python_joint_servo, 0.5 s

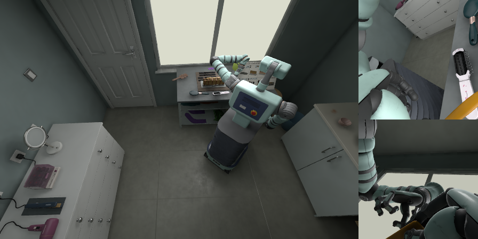R joints 23 2 -42 96 -58 44 69, 333 180 906, -6 99 -9, 17 10 98, 0, tips 13 33 104, 19 43 106, 3 45 105. L joints 65 86 -45 123 -103 139 9, 319 293 945, -1 -6 -100, 100 7 -2, 18, tips 14 -18 91, 14 -61 92, 5 -37 62. Torso joints 178. Base. Camera -944 -110 1996, 40 40 -82, 66 -75 -4
right.servo_j([0.402, 0.033, -0.739, 1.681, -1.013, 0.776, 1.203])
right.gripper.move(0.000)
right.move_thumb(0.013, 0.033, 0.104)
right.move_index(0.019, 0.043, 0.106)
right.move_middle(0.003, 0.045, 0.105)
left.servo_j([1.128, 1.498, -0.789, 2.147, -1.804, 2.422, 0.166])
left.gripper.move(0.018)
left.move_thumb(0.014, -0.018, 0.091)
left.move_index(0.014, -0.061, 0.092)
left.move_middle(0.005, -0.037, 0.062)
torso.move(0.178)
base.move(0.000, 0.000, 0.000)

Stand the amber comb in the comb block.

right.servo_j([0.407, 0.034, -0.736, 1.681, -1.012, 0.775, 1.208])
right.move_thumb(0.015, 0.044, 0.100)
right.move_index(0.018, 0.036, 0.103)
right.move_middle(0.003, 0.041, 0.102)
left.servo_j([1.147, 1.505, -0.790, 2.142, -1.800, 2.444, 0.152])
left.move_index(0.013, -0.060, 0.092)
left.move_middle(0.006, -0.036, 0.062)
